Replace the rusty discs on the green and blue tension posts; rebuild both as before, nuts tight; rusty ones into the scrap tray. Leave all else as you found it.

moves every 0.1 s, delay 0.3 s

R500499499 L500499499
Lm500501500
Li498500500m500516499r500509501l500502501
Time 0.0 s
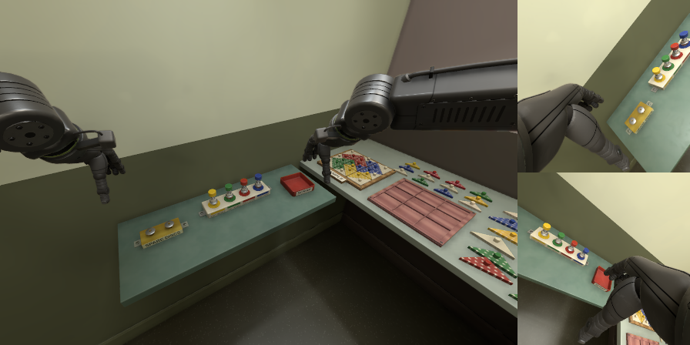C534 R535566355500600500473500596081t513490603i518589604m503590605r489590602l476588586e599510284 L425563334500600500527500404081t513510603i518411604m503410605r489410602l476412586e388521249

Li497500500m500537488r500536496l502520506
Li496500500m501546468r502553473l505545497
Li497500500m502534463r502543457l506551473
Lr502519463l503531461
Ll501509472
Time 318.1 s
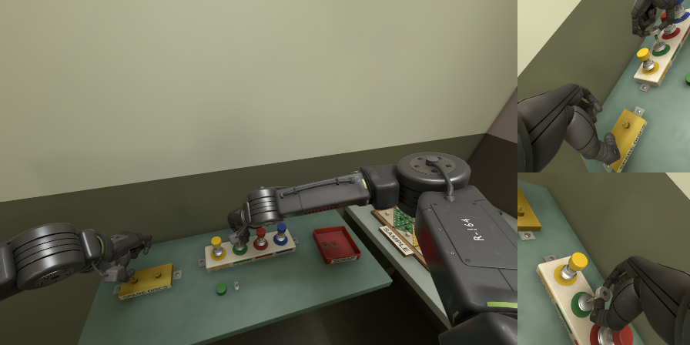C534 R486619346500600500438500578009t515524590i515553591m505537554r492535548l482535544e574554320 L432609318500600500486500401024t513486591i514435592m505463562r492466555l482468550e375558241

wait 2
R501500499
R502501499
R502504499
R501505499
R501507499
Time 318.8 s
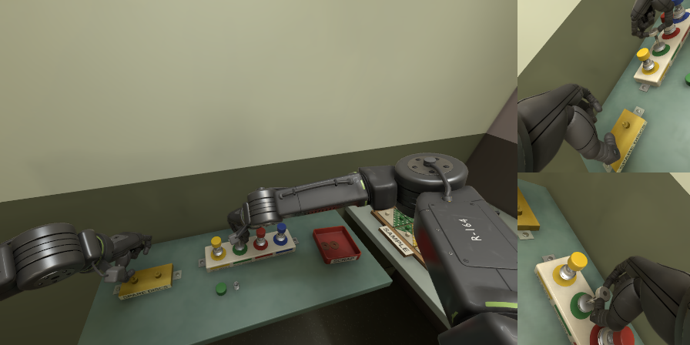C534 R486619346500600500438500578009t515524590i515553591m505537554r492535548l482535544e573554320 L432609318500600500486500401024t513486591i514435592m505463562r492466555l482468550e375558241

R500507499
R501507499
R501506500
R501506500
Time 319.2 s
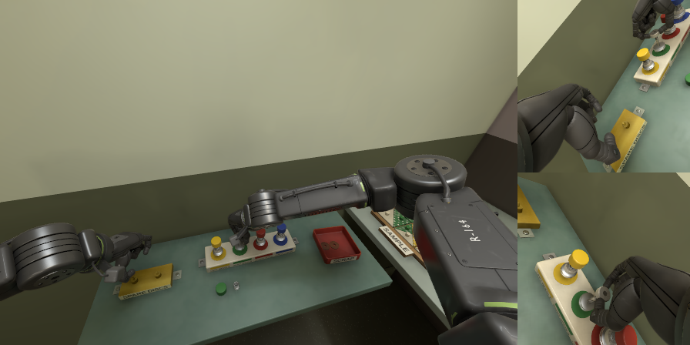C534 R486621346500600500438500578009t515524590i515553591m505537554r492535548l482535544e573555320 L432609318500600500486500401024t513486591i514435592m505463562r492466555l482468550e375558241

R500507499
R500507499
R500507499
R501508500
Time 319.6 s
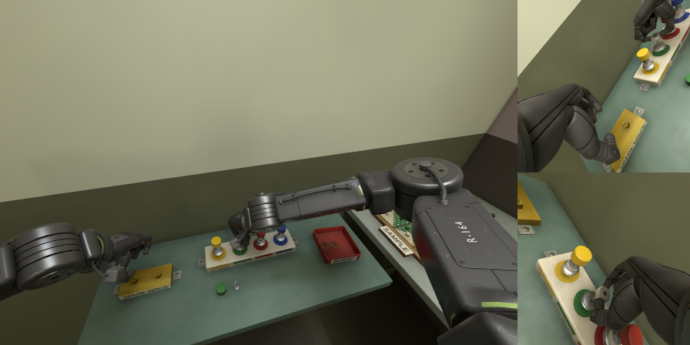C534 R486623346500600500438500578009t515524590i515553591m505537554r492535548l482535544e573557321 L432609318500600500486500401024t513486591i514435592m505463562r492466555l482468550e375558241

R501507500
R501507499
R500507499
R500507499
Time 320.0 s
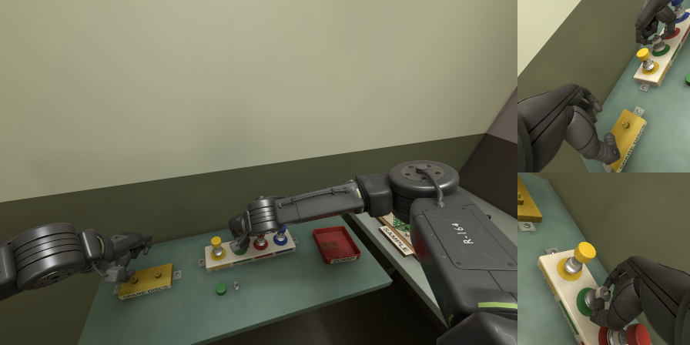C534 R486626346500600500438500578009t515524590i515553591m505537554r492535548l482535544e573558321 L432609318500600500486500401024t513486591i514435592m505463562r492466555l482468550e375558241

R500507499
hold
hold
hold
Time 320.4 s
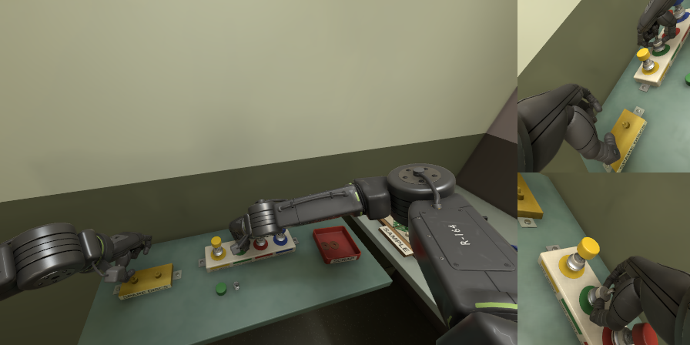C534 R486628346500600500438500578009t515524590i515553591m505537554r492535548l482535544e572560321 L432609318500600500486500401024t513486591i514435592m505463562r492466555l482468550e375558241

hold
Rt500502499i501498499
Rt500499500i500499500
Ri500501500
Rt500498500i500502500
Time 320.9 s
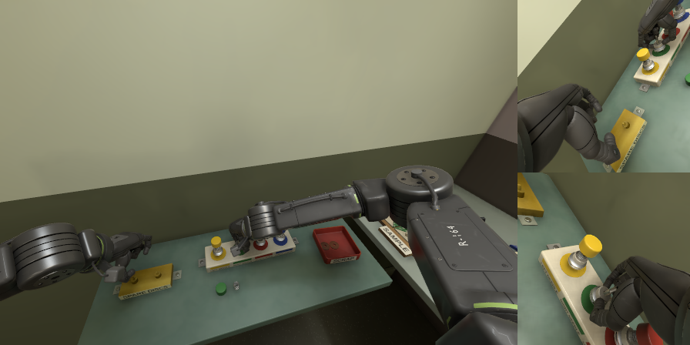C534 R486629346500600500438500578009t515524590i515553591m505537554r492535548l482535544e572561321 L432609318500600500486500401024t513486591i514435592m505463562r492466555l482468550e375558242

Rt500498500i500502500
Rt499497500i499503500
Rt499494500i499506500m500499503r500499502l500499502
Rt498494501m500498504r500499504l500499503
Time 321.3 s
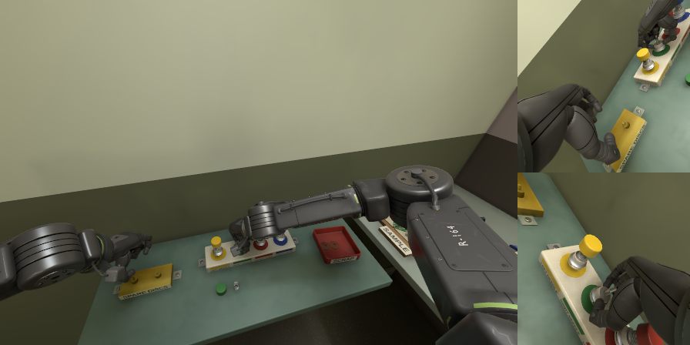C534 R486629346500600500438500578011t515522590i515555591m505537554r492535548l482535544e572561321 L432609318500600500486500401024t513486591i514435592m505463562r492466555l482468550e375558242

Rt500498500m500498506r500499503
Rt500501500m500499506
R501496499m500501505r500500502l500500501
R501489499m500502504l500500501
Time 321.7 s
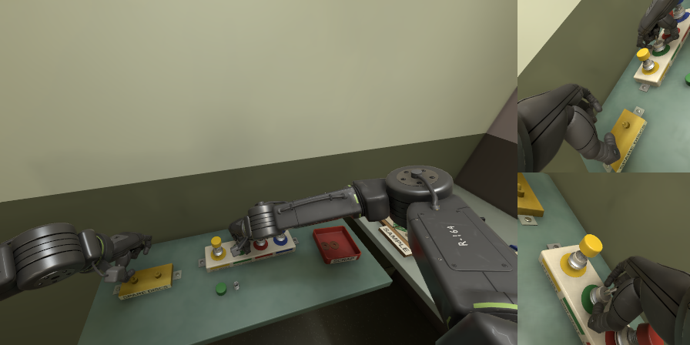C534 R486629346500600500438500578019t514517591i514560592m505536557r492534550l482534545e572561321 L432609318500600500486500401024t513486591i514435592m505463562r492466555l482468550e375558241

R501480500m500502501l500500501e501485501
R500472500m500501499r500500502l500500501
R500468500l500500501
R500469499r500500502l501499502
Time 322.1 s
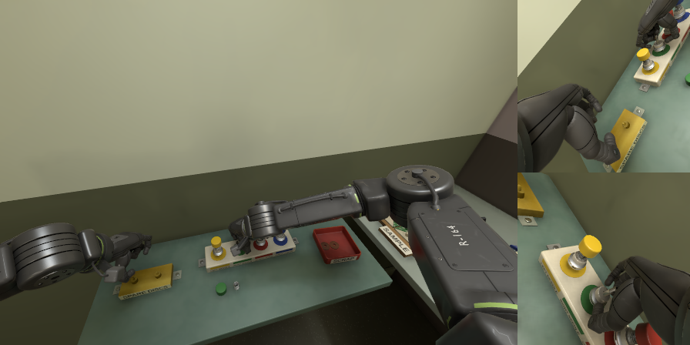C534 R486628346500600500438500578018t514517591i514561591m505536563r492534553l482534547e573560321 L432609318500600500486500401024t513486591i514435592m505463562r492466555l482468550e375558241

R501475499
R501484499
hold
hold
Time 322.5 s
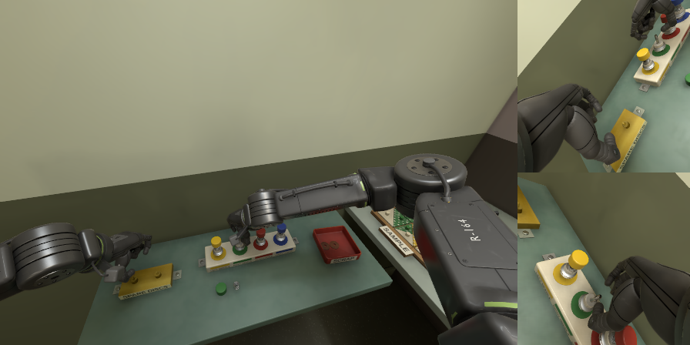C534 R486619346500600500438500578019t514518591i514561591m505537563r492534555l482533549e573554320 L432609318500600500486500401024t513486591i514435592m505463562r492466555l482468550e375558241

hold
hold
Rt500499501i500501502
Rt500495506i500507508m500500509
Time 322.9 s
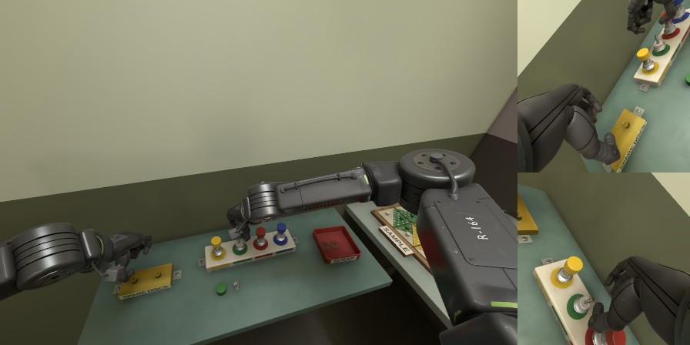C534 R486615346500600500438500578019t514518591i514561591m505537562r492534556l482533550e574552320 L432609318500600500486500401024t513486591i514435592m505463562r492466555l482468550e375558241

Rt500486513i501517513m499509527
Rt499477512i503523510m499533540
Rt499478506i506518504m500550531
Rm501539514
Ri503503499m501523501
Rt500498499m501509499
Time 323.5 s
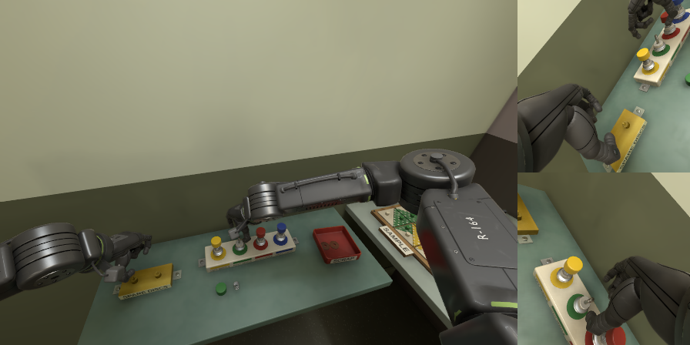C534 R486615346500600500438500578047t514504604i515580605m504546591r492534556l482533550e574552320 L432609318500600500486500401024t513486591i514435592m505463562r492466555l482468550e375558241

hold
hold
hold
hold
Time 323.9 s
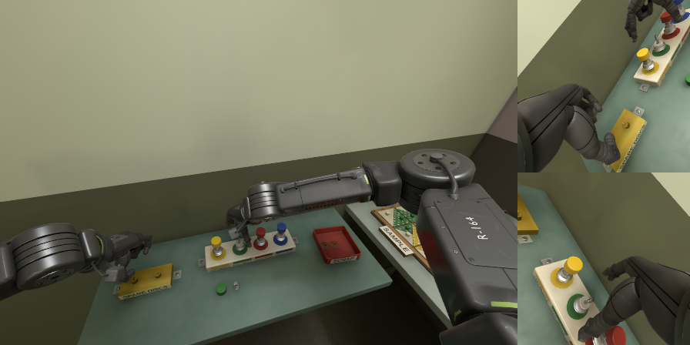C534 R486615346500600500438500578081t513490603i519587605m505588605r492534556l482533550e574552320 L432609318500600500486500401024t513486591i514435592m505463562r492466555l482468550e375558241

R501497499t499509501i500497500m500496500
R501495498t499514501i500492500m500490500
R500494495t500516501i501490500m500487500
R500494492t500514500i501493499m500488500
R500495488t500514500i500492499m500488500
R500497485t500513500i500489500m500488500
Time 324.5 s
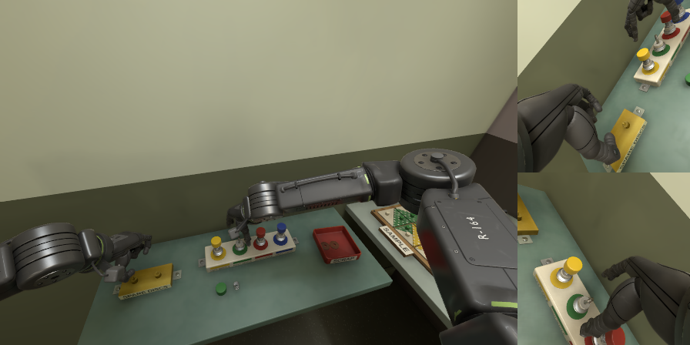C534 R486615346500600500438500578073t512498604i519582606m505585605r492534556l482533550e574552320 L432609318500600500486500401024t513486591i514435592m505463562r492466555l482468550e375558241

R500501481t500505500i500488500m500488500
R500504479t500503500i500488500m500489500
R499506477t500502500i500495500m500495500
R500508477i500496500m500497500e497503501
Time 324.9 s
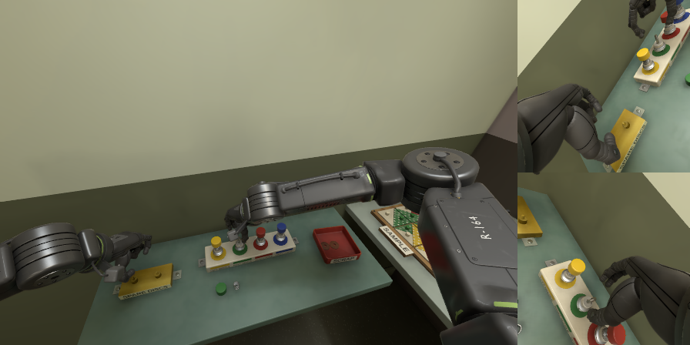C534 R486613343500600500438500578042t512515604i520570605m505569605r492534556l482533550e575551320 L432609318500600500486500401024t513486591i514435592m505463562r492466555l482468550e375558241

R500510476t500499500i500499500
R500512476t500504499i500496499m500497499r500500499l500500499
R500513477t500501500i500499500m500499500r500499500l500500501
R500514478t500502500i500498500m500499500l500501500
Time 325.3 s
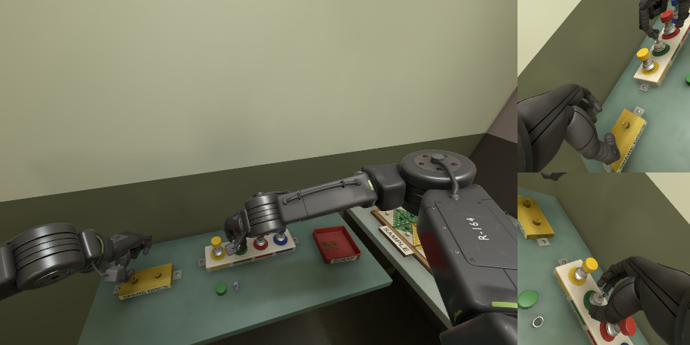C534 R486615336500600500438500579029t513519604i520560605m505560605r492534556l482533550e574552320 L432609318500600500486500401024t513486591i514435592m505463562r492466555l482468550e375558241

R500514480t501506499i500497499m500497499r500500498l500501499
R500514481t500500501i500501500m500501500r500501500l501500500
R500514483t500499501l500500501
R500514486m500502501r500500501
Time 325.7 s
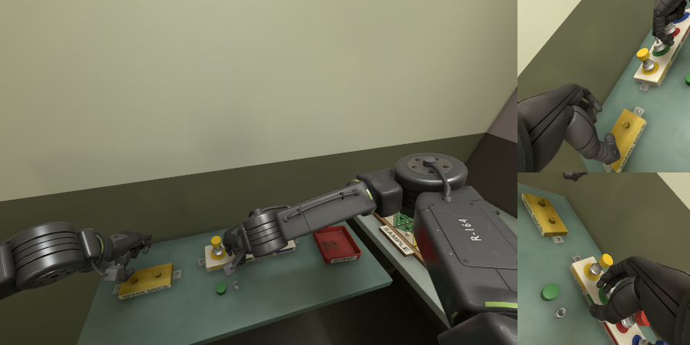C534 R486619329500600500438500579025t513520604i520558605m505558605r492533556l482533550e573555321 L432608318500600500486500401024t513486591i514435592m505463562r492466555l482468550e375558241

R500513488t500499500
R500513491
R500515494e495507501
R501515496
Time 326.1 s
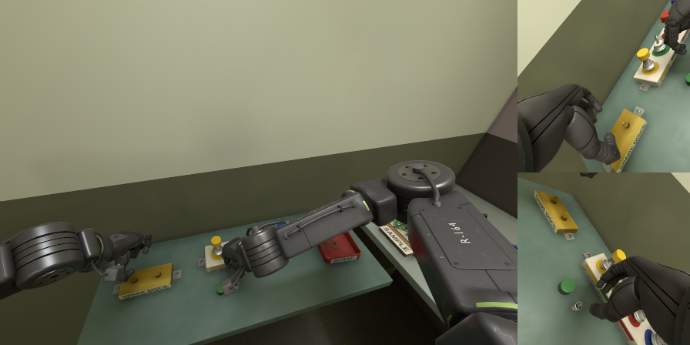C534 R485624323500600500438500578025t513521605i520558605m505558605r492534555l482533550e571559321 L432608318500600500486500401024t513486591i514435592m505463562r492466555l482468550e375558241

R501511498
R501506498
hold
hold
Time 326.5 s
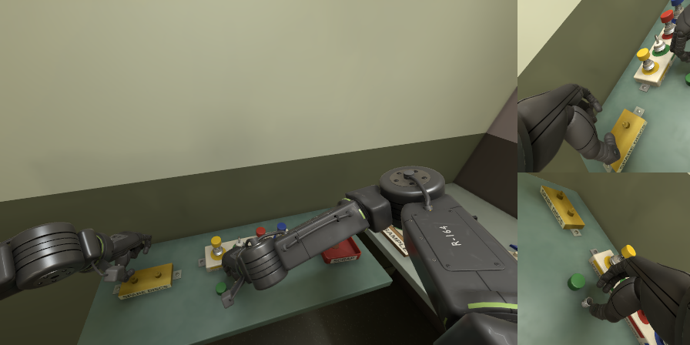C534 R485629321500600500438500579025t513520605i520558605m505558605r492534555l482533550e570562321 L432609318500600500486500401024t513486591i514435592m505463562r492466555l482468550e375558242

hold
R500503500
R500507500
R500511500
R501512500
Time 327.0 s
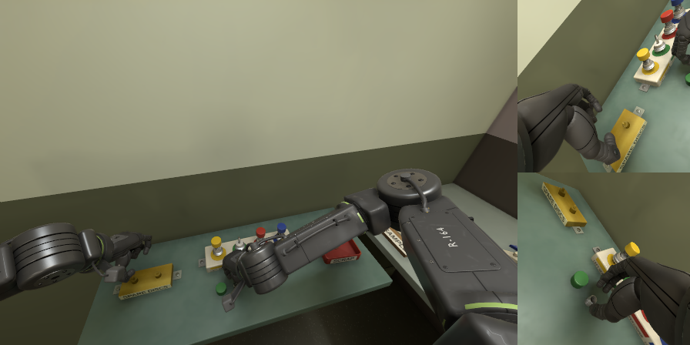C534 R485631321500600500438500578025t513520605i520558605m505558605r492534555l482533550e570563321 L432609318500600500486500401024t513486591i514435592m505463562r492466555l482468550e375558242

R501511500
R501509499
R501506499
hold
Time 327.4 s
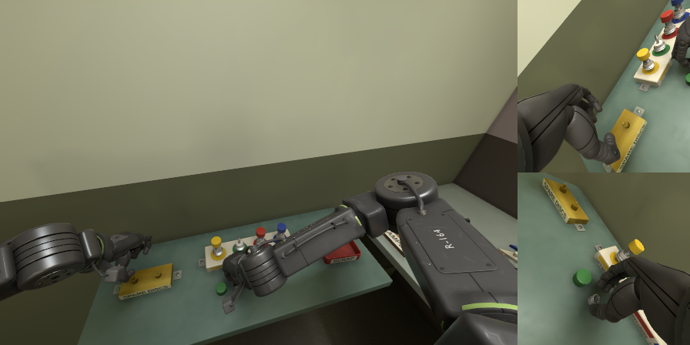C534 R485634321500600500438500578025t513520605i520558605m505558605r492534555l482533550e569565321 L432609318500600500486500401024t513486591i514435592m505463562r492466555l482468550e375558242

hold
Rt500504500i500498500m500497500
R500500499t500506500i500495500m500495500
Rm500495500
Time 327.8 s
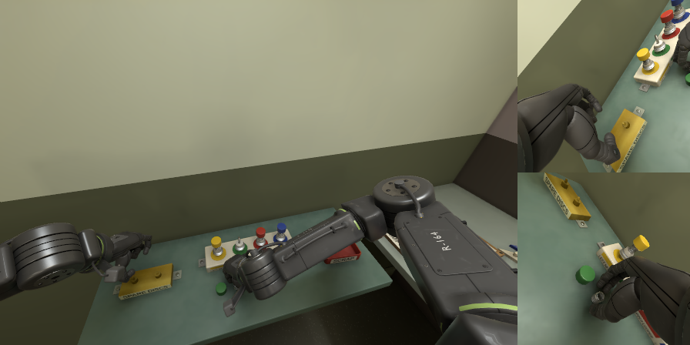C534 R485636321500600500438500578025t513520605i520558605m505558605r492534555l482533550e569567321 L432609318500600500486500401024t513486591i514435592m505463562r492466555l482468550e375558242

Rt500505500i500495500m500495500
Rt500505500i500495500m500495500
Rt500502500i500499500m500499500
Rt500506498i499497499m500497499r500500498l500500498
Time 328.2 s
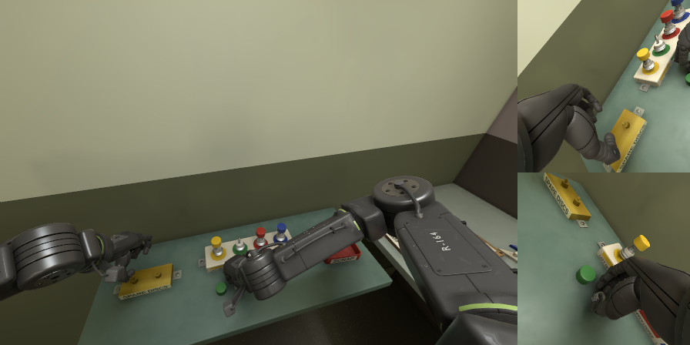C534 R485636321500600500438500578016t513525605i520554605m505554605r492534555l482533550e569567321 L432609318500600500486500401024t513486591i514435592m505463562r492466555l482468550e375558242

hold
Rt500506498i500497499m500496498r500500497
Rl501500498
Rr500500498
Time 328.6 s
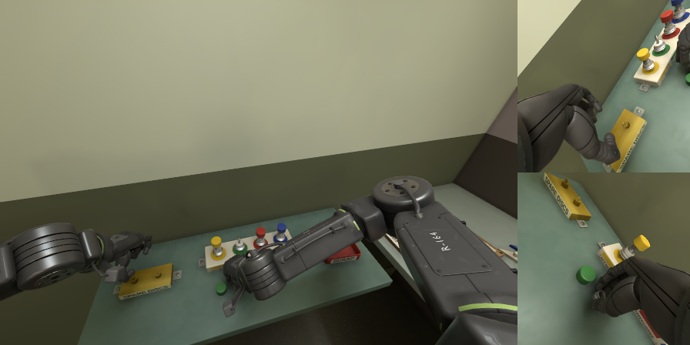C534 R485636321500600500438500578010t513529605i520551605m505551605r492534555l482533550e569567321 L432609318500600500486500401024t513486591i514435592m505463562r492466555l482468550e375558242

Rm500497499r500500498l500500498
hold
hold
Rr500501499l500501499
